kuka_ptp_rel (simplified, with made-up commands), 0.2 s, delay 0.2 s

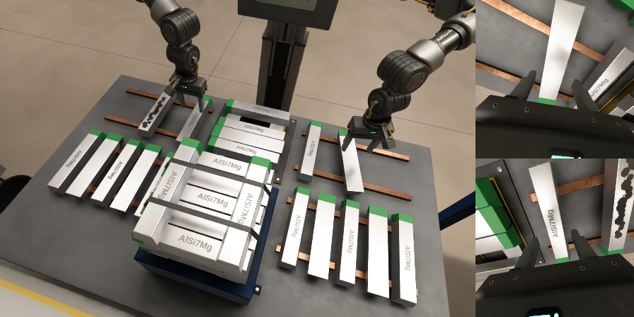R joints 100 29 -114 102 -69 5 -17, 521 -224 105, 0 0 -100, -1 -100 0, 62. L joints 103 41 -120 97 -68 7 -25, 534 348 107, -1 1 -100, 19 -98 -1, 70. Torso joints 787. Base. Camera 1132 115 788, -54 -15 -83, -29 96 2

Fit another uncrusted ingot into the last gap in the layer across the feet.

R: PTP_REL {A1 -0.01, A2 -0.06, A3 0.00, A4 -0.10, A5 -0.01, A6 0.04, A7 -0.03}
L: PTP_REL {A1 -1.85, A2 0.02, A3 -0.16, A4 -0.78, A5 1.43, A6 -1.19, A7 -0.59}
